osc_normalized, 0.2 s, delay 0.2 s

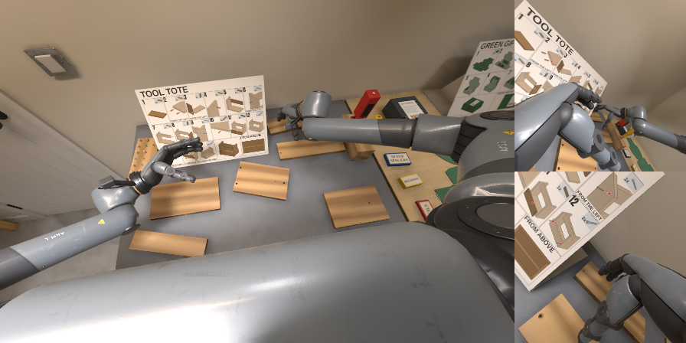R 601 -215 95, 0 -7 -100, 96 28 -2, 96, tips 17 -10 123, 29 103 124, 6 104 124, -18 104 121. L 414 118 240, -15 -99 -2, -99 15 0, 96, tips 17 11 122, 29 -105 124, 6 -105 125, -18 -105 121. Base. Head -9 62. Camera 113 -11 699, 46 -7 -89, -16 -99 0

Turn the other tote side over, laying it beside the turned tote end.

[0.066, -0.069, -0.014, 0.014, -0.002, -0.028, -1.00, 0.000, 0.000, 0.000, -0.001, 0.007, 0.000, 0.000, 0.017, 0.006, 0.001, 0.008, -0.001, 0.000, 0.000, 0.000, 0.000, 0.000, 0.000, -1.00, 0.000, 0.000, 0.000, 0.000, 0.000, 0.000, 0.000, 0.000, 0.000, 0.000, 0.000, 0.000, 0.000, 0.000, 0.000, 0.000, 0.000]
